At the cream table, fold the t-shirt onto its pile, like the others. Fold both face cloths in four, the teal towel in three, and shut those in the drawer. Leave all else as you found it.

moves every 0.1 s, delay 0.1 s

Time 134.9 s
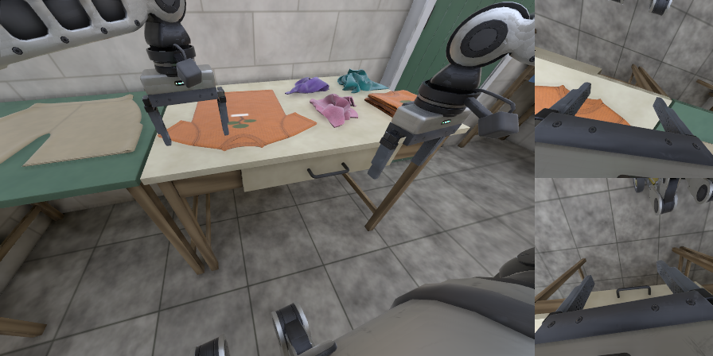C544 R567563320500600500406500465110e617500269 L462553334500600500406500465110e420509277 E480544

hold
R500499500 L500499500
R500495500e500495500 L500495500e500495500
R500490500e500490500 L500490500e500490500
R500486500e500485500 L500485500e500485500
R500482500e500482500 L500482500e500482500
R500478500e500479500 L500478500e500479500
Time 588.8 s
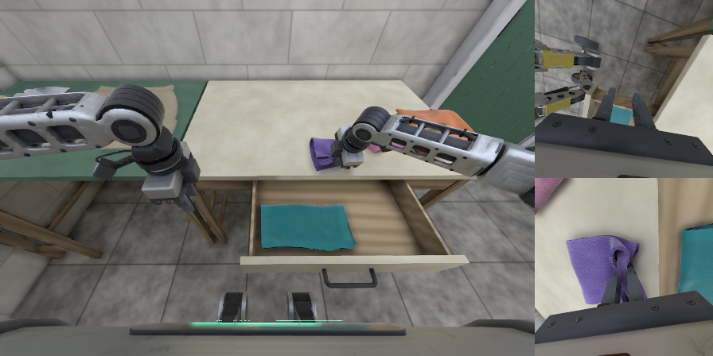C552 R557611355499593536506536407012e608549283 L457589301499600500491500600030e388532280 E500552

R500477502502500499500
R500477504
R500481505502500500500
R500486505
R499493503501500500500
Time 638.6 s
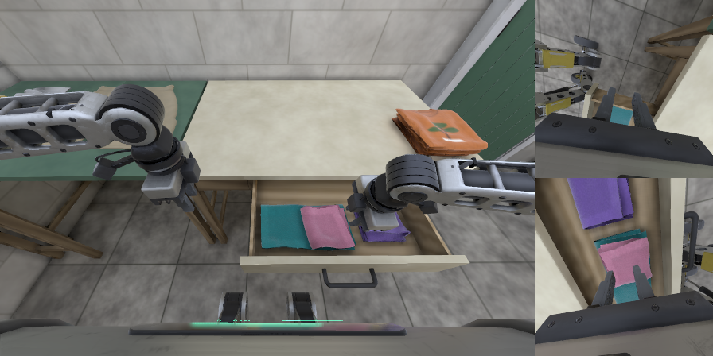C552 R556609303500598519502519402032e622539268 L457588301499600500491500600030e388532280 E500552

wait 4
R500501499
hold
hold
hold
R503502501503500502497
R507505500506500504490
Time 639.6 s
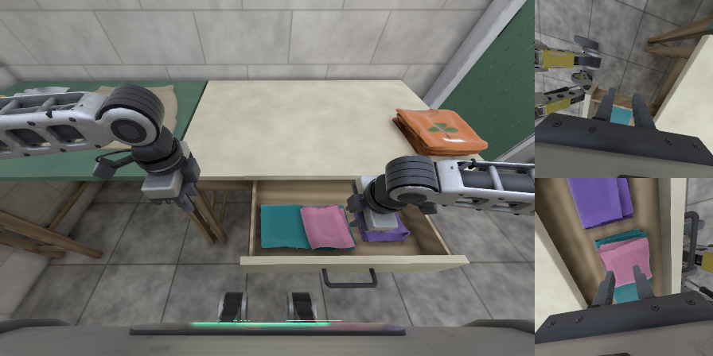C552 R556610302500598519502519402030e622539266 L457588301499600500491500600030e388532280 E500552

R511507499508500506500
R514508499511501508494
R514508498512501509500
R513507496512501508495
R512505496512502508500
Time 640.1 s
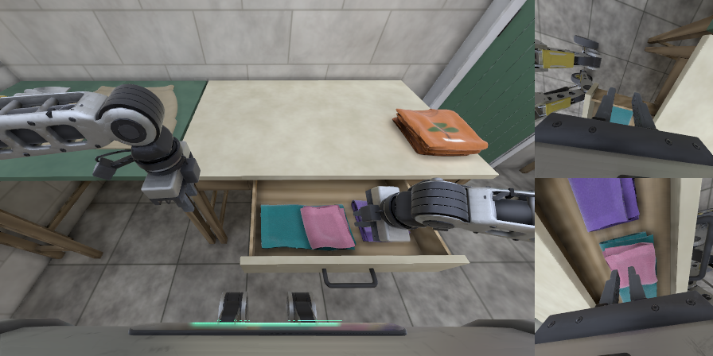C552 R562614302487592536497536407011e629536248 L457588301499600500491500600030e388532280 E500552

R512505494511502509497
R512504493511502509500
R511504491511503508500
R507503492509502506500
R504501494507501505500
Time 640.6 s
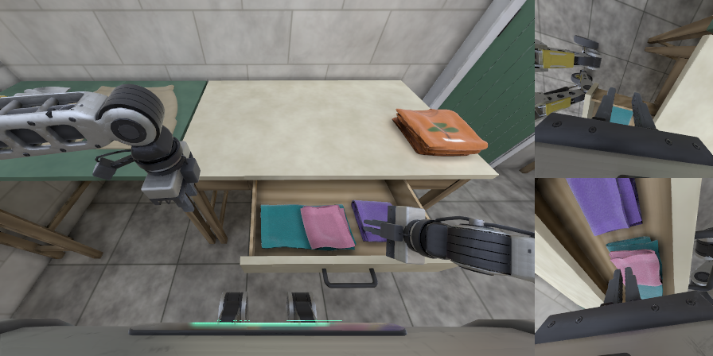C552 R569616298476580555486553416007e631530234 L457588301499600500491500600030e388532280 E500552

R502500497
R501500499501500501504
R500500500500500500504
hold
R500500500500500500497
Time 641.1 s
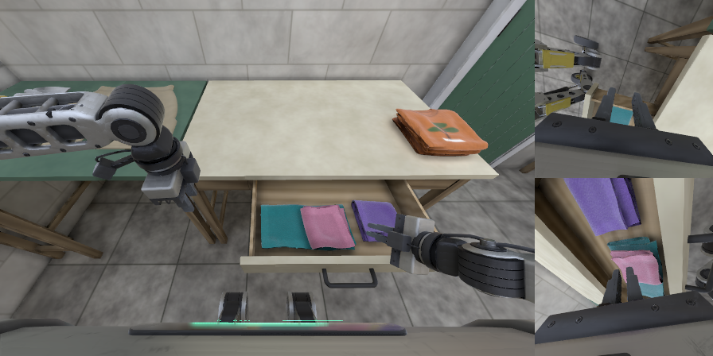C552 R569616297474577559483556419011e631529233 L457588301499600500491500600030e388532280 E500552

hold
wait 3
R500500501
hold
hold
R500499500
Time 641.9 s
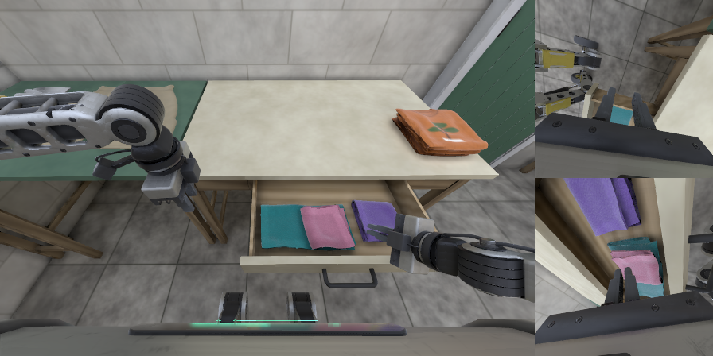C552 R569616297474577559483556419005e631530233 L457588301499600500491500600030e388532280 E500552

hold
R501500499
R502500494502501500500
R503499487505502501500
R503498480508503501500
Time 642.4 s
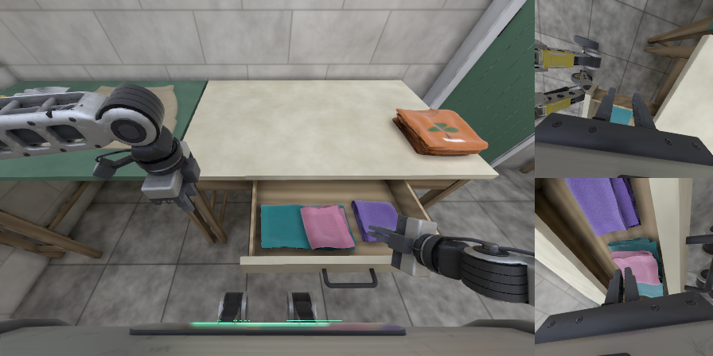C552 R570616294474574562482559421005e631528230 L457588301499600500491500600030e388532280 E500552

R502499475509503502500
R501500472509503502500
R500501471508502501500
R498502472506502499500e501502508 Le500500501
R496506473504501497500e501510515
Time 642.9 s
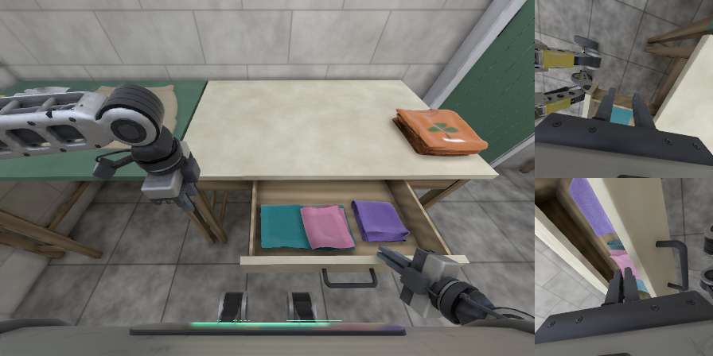C552 R571616280477564573477569432005e631527228 L457588301499600500491500600030e388532280 E500552

R494513478503500495500
R494519484503501492500
R493523491503501490500e495542523
R493525497504501488500e492545517
R494521502503501489500e491537513
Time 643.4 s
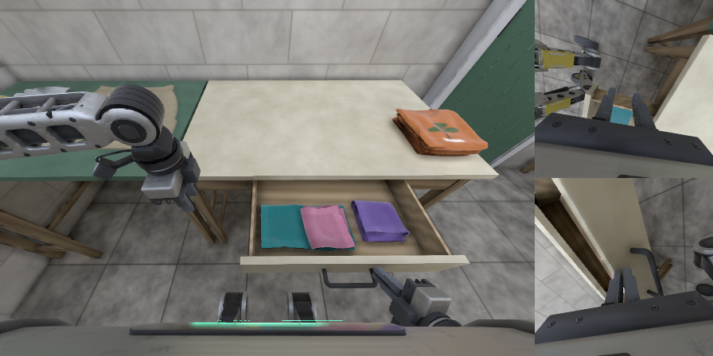C552 R567626272487562577487576437005e629545239 L457588301499600500491500600030e388532280 E500552

R496514506502501492500
R498507505501500496500
hold
hold
R500499503
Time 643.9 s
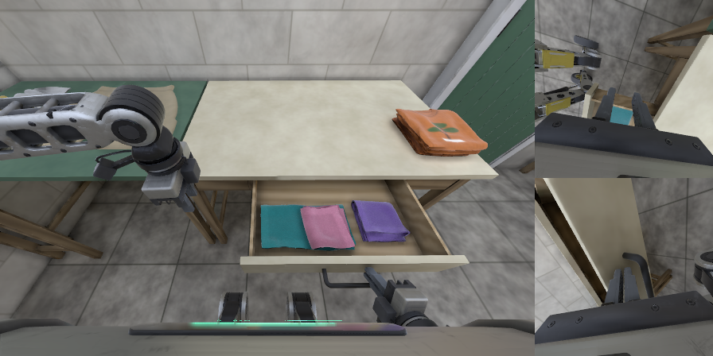C552 R566630274492561579493578438005e626552242 L457589301499600500491500600030e388532280 E500552

R500499506
R500500507
R500500510
R500500514
R500500516
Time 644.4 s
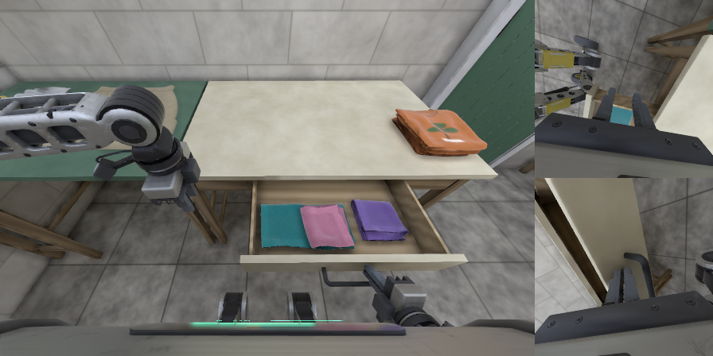C552 R566630276492562578493578438004e627551243 L457589301499600500491500600030e388532280 E500552

R500500518
R500500521
R500500525
R500500528501500500500
R500500531
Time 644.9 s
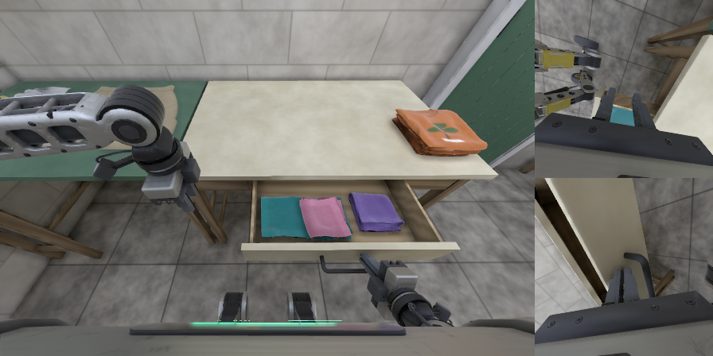C552 R566630285492562578493578438005e627551245 L457589301499600500491500600030e388532281 E500552

R500500533
R500500534
R500500535
R500500536
R500500536e496501515
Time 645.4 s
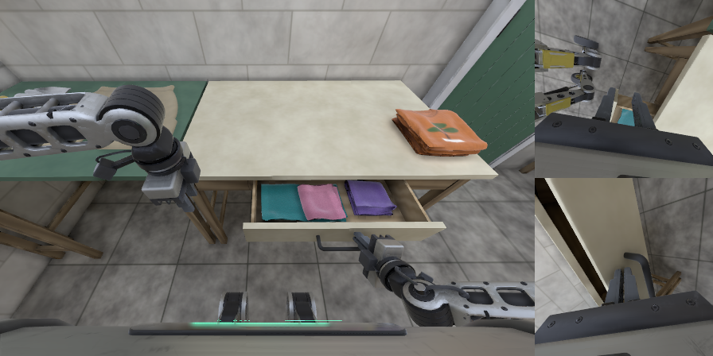C552 R566630301492562578493578438005e626551249 L457589301499600500491500600030e388532281 E500552

R500500536
R500500535
R500500535
R500500534
R500500534
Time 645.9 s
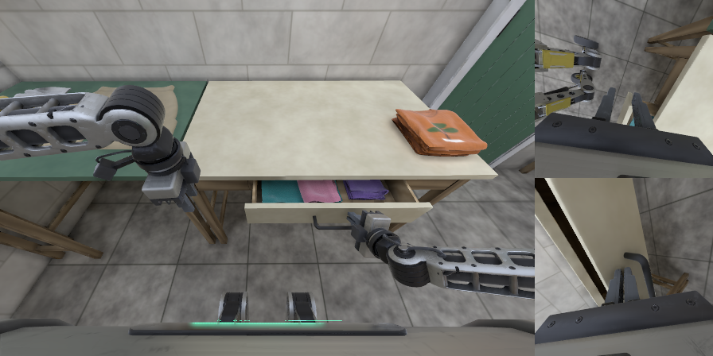C552 R566630317492562578493578438005e624552255 L457589301499600500491500600030e388532281 E500552

R500500532
R500500530
R499500529
R500500527
R500500524e495500513
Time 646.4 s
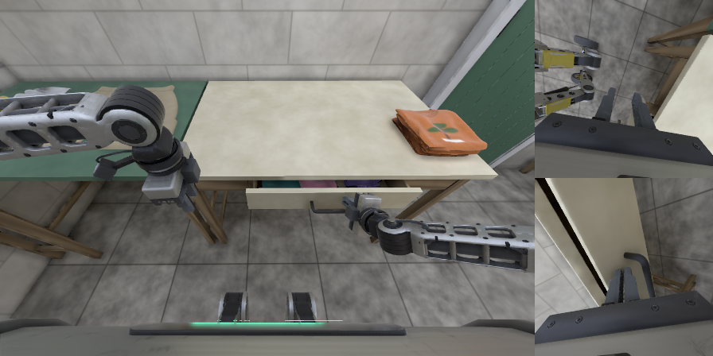C552 R565630330492562578493578438005e621553261 L457589301499600500491500600030e388532281 E500552

R500500521
R500500519
R500500516
R500500513
R500500510
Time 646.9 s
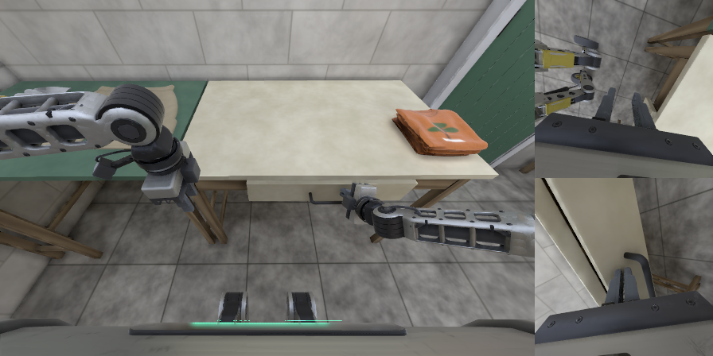C552 R565630337492562578493578438005e620553265 L457588301499600500491500600030e388532281 E500552

hold
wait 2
R500500506
R500500508
R500500510
R500500511
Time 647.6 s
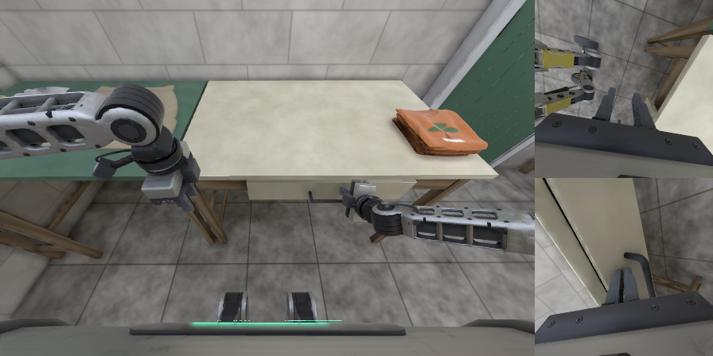C552 R565630338492562578493578438004e619553265 L457588301499600500491500600030e388532281 E500552

R500500511
R500500511
R500500511
R500500511
R500500510
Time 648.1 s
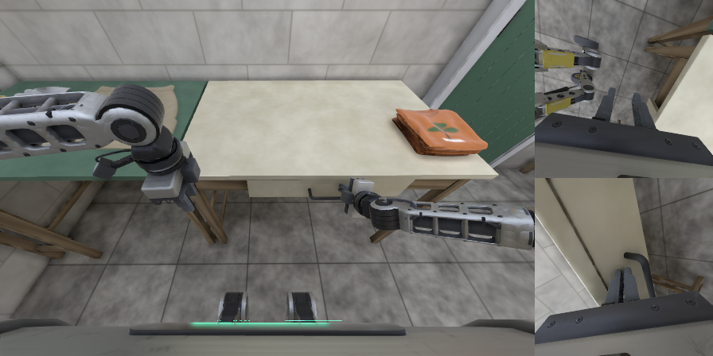C552 R565630341492562578493578438004e618553267 L457588301499600500491500600030e388532281 E500552

R500500509
R500500508
R500500507
R500500507
R500500508
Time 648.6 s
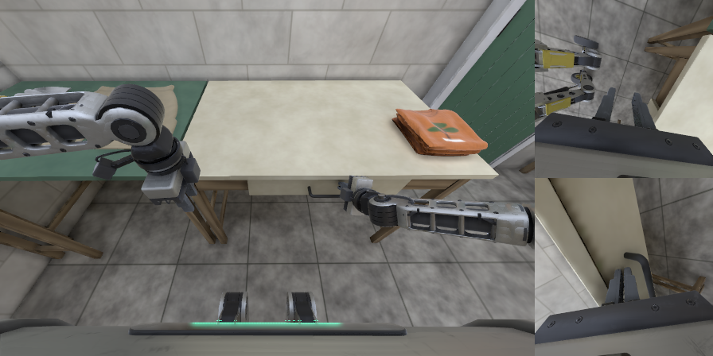C552 R565630343492562578493578438004e618553268 L457588301499600500491500600030e388532281 E500552

hold
R500500509
R500500501
hold
hold
hold
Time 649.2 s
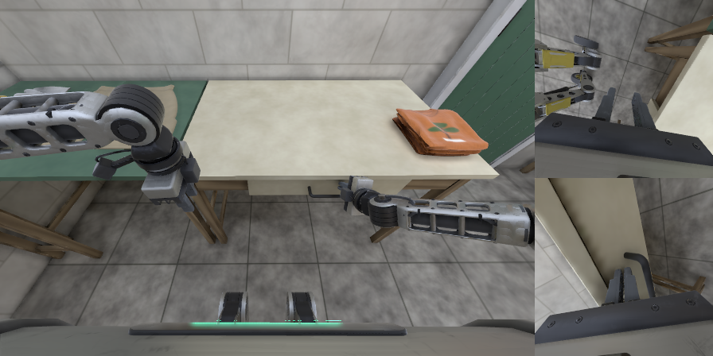C552 R565630343492561579493578438005e618553267 L457588301499600500491500600030e388532280 E500552

hold
hold
R499498494
R500496486501500500506
R502494476
R503491471500500501515
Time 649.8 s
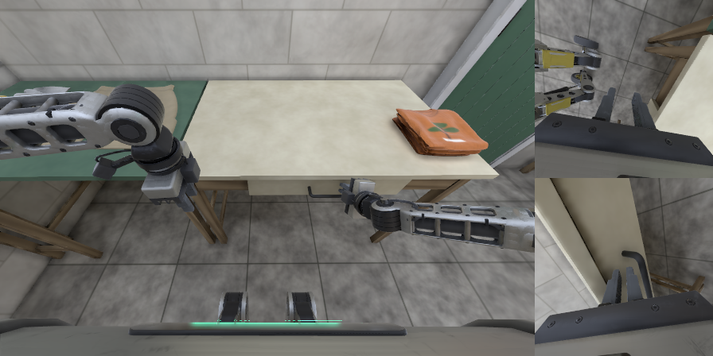C552 R565628337492561579493579439011e620552264 L457588301499600500491500600030e388532280 E500552

R505489469500500502500
R507489468500500502515
R510490469500500502500
R511491469500500502508
R510491469500500503500
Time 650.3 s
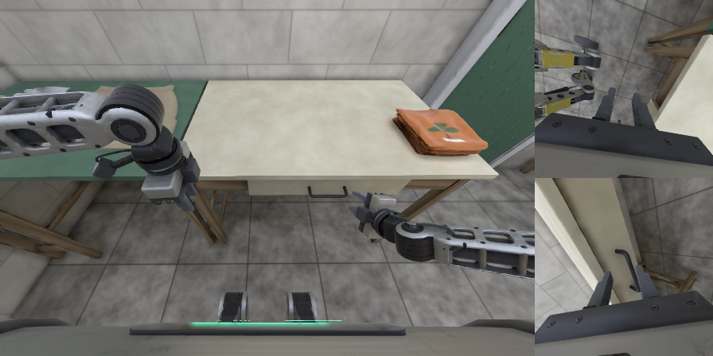C552 R570622320490561579490578439049e627546251 L457588301499600500491500600030e388532280 E500552

R510492469500500504508
R511493469500500504500
R511494470500499503503
R510495476500500503500
R507497482
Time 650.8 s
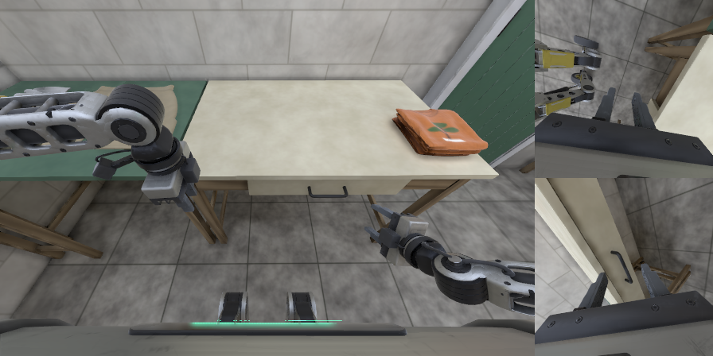C552 R576618304486560579485578439060e630536239 L457588301499600500491500600030e388532280 E500552

R503499491500500501500
R501500497
hold
hold
hold
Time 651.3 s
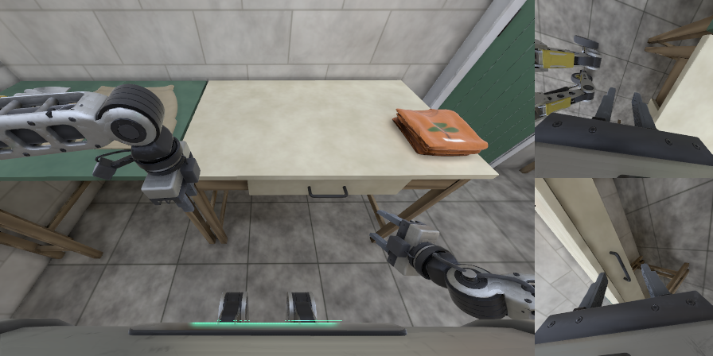C552 R576618302486560579484577439060e631534237 L457588301499600500491500600030e388532280 E500552

hold
hold
hold
hold
hold
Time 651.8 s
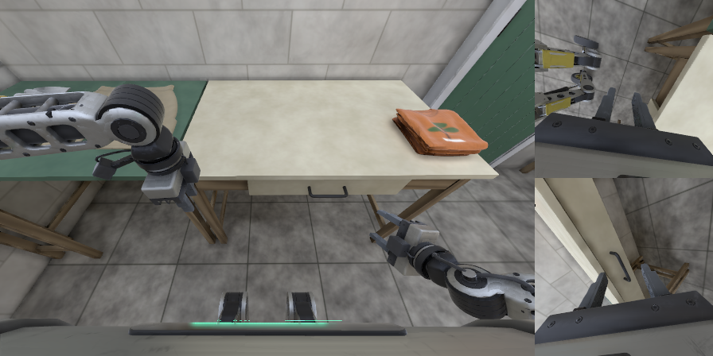C552 R576618302486560579485577439060e631534237 L457588301499600500491500600030e388532280 E500552

done
